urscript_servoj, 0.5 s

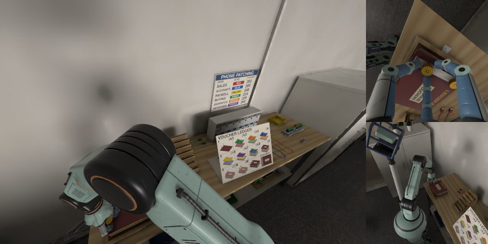R joints -47 38 97 -5 42 49, 353 390 90, 0 -1 -100, 100 4 0, 36, tips 0 -26 147, 23 13 146, -23 13 147. Torso joints 318. Base. Camera 49 174 738, 75 -33 -57, -40 -91 0
servoj([-0.8283, 0.6645, 1.6987, -0.0829, 0.7358, 0.8497])
rq_move(190)
set_thumb([0.000, -0.026, 0.147])
set_index([0.023, 0.013, 0.146])
set_middle([-0.023, 0.013, 0.147])
set_torso([0.318])
set_base([0.000, 0.000, 0.0000])

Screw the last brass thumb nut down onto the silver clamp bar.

servoj([-0.8300, 0.6629, 1.7021, -0.0890, 0.7311, -0.2486])
set_index([0.022, 0.013, 0.146])
set_middle([-0.022, 0.013, 0.147])
set_base([0.000, 0.000, -0.0004])
